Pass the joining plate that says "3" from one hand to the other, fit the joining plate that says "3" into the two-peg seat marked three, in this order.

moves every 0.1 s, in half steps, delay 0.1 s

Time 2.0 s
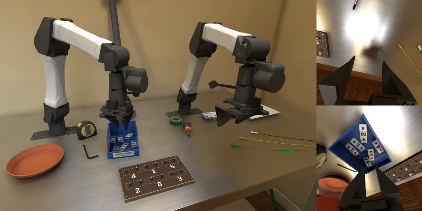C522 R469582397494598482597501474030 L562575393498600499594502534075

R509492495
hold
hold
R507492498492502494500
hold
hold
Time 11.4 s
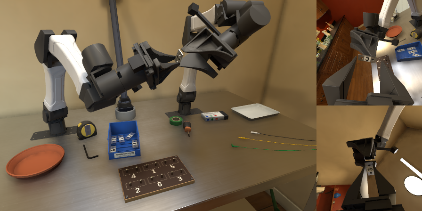C522 R514515375588459525452430553019 L514518372425548454491562578066

hold
hold
hold
L496490505
hold
hold
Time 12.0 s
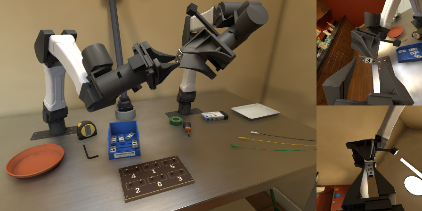C522 R514515375588459525452430553019 L513518371425547453490562578066

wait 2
L495490506495498496494
hold
L495490506495498496494
hold
L496490507495496496494
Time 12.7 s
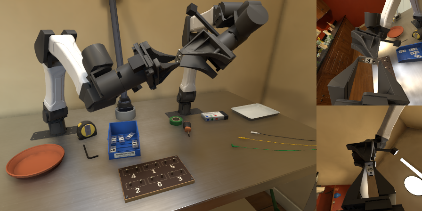C522 R514515375588459525452430553019 L513518371425547453490562578054

hold
L496492507497498497494
hold
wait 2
R501500496500502500518
hold
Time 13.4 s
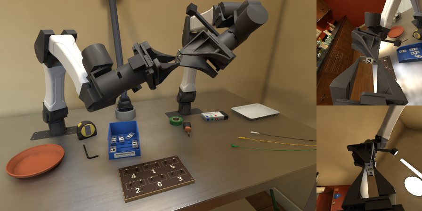C522 R514516375588460526452430553019 L513518371426547452490563577050

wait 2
R493496499498500499500 L499484510494498498500
R478488508497498497500 L506472515490500499500
R467492501496500499500 L518478513491500498500
R462504489493504505500 L530498504496498492500
R458516470493510512500 L530520499500502482500
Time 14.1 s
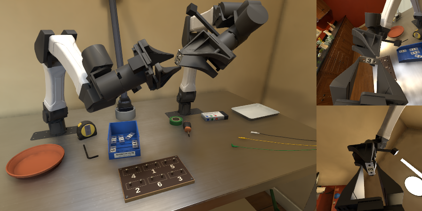C522 R513517375588460525453429552037 L514518371426547452490563577050

R453518453490514518500 L515540494500508472500
R455518439489518525500 L502574486502516460500
R458516431489520532500 L496610476507522448500
R458524426489522538500 L492640470505528434500
R454538427493522546500 L490662465503536422500
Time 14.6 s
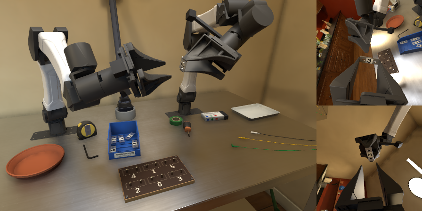C522 R506520364594470517466427559037 L516524369431557455504565576050

R445548435495518550500 L493678468501544412500
R433554446498516553500 L500686469500550403500
R419554463499512554500 L506688471500556401500
R406554481502506554500 L515682476499560398500
R395550501505502551500 L522672480499564398500
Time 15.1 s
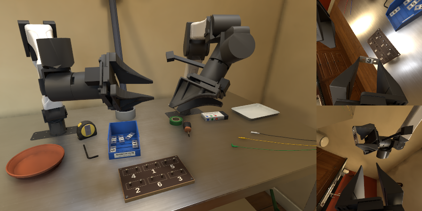C522 R497530352600498504496422563037 L511552362454584470550552569050

R387544520509498549500 L527658483501566399500
R386536540511494543500 L531646484503564406500
R390526554513490537500 L534640484504558417500
R402514561511488530500 L536628485504550430500
R417504561512488523500 L534610484501540446500
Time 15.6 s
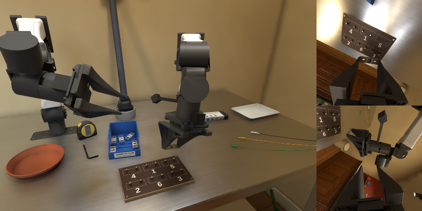C522 R479540352597524502518421558037 L510579361492598482588515544050

R433496556510490516500 L530592483498530459500
R450488547 L525580489499520470500
R464482537503492505500 L519552487497514479500
R475478526 L511512483490510487500
R482476519 L506490484486508491500
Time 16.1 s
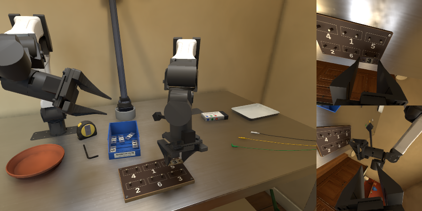C522 R470543358594533507525419553037 L514590360508598481595498531050

L502486488
L501486493
hold
hold
hold
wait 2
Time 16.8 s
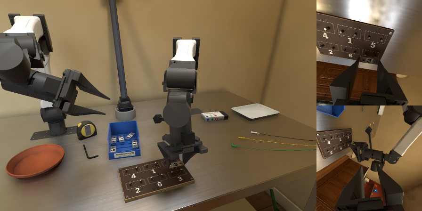C522 R469544359593535509525419553037 L514590359509597479595497530050

L500496487493504496500
L501510483497504495500
L503516481
L505520481498502493500
L505522481
L505524481499502492500
L507524482
hold
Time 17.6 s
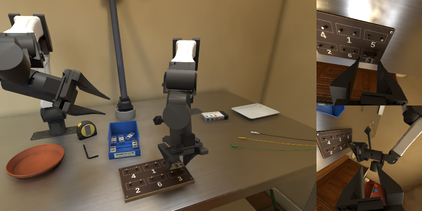C522 R469544359593535509525419553037 L515591358511597479595496530050

L504518485
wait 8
L502518486
L503524487499504494500
L502532488502504494500
L503540490504504493500
L504546493505504494500
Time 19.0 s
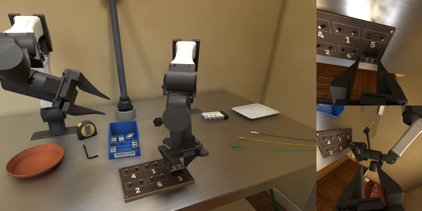C522 R469544359593535509525419553037 L515592357512597480595495531050

L504546493505504494500
L502540491505504494500
L502540491
L502536491
L502534494
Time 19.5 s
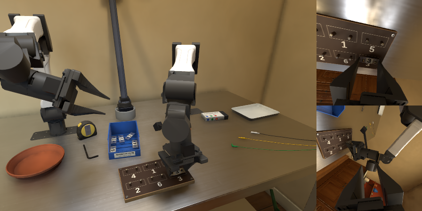C522 R469544359593535509525419553037 L515597358513598483595493530050

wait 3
L501528496503502497513
L498522496
hold
L491522495
L491518498
L493506499
L491472495496502502500
L491432492489502504500
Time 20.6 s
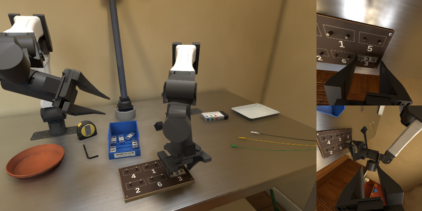C522 R469543359593535509525419553037 L516596358514598484595491530063

L489402491486502504500
L491380492483502504500
L491372498483502504500
L492376506485502503500
L493392512
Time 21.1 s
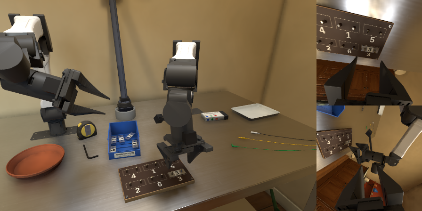C522 R469543359593535509525419553037 L516586356513597478595494530063

L493412515492502504500
L494432516
L497444516496500502500
hold
hold
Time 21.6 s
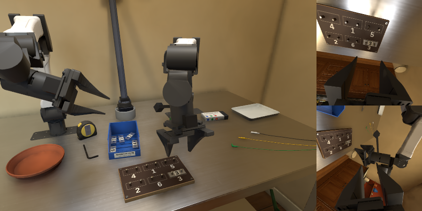C522 R469543359593535509525419553037 L516578357513596477595495530063

hold
hold
hold
hold
hold
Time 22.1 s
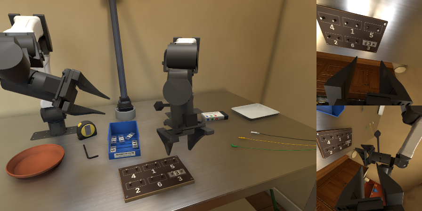C522 R469543359593535509525419553037 L516578358513597478595494530063

hold
hold
hold
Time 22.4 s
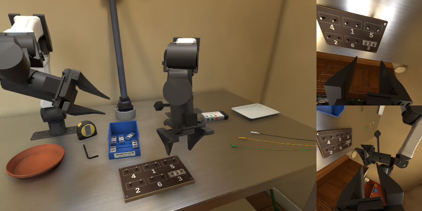C522 R469543359593535509525419553037 L516578358513597478595494530063

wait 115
L495464503
done
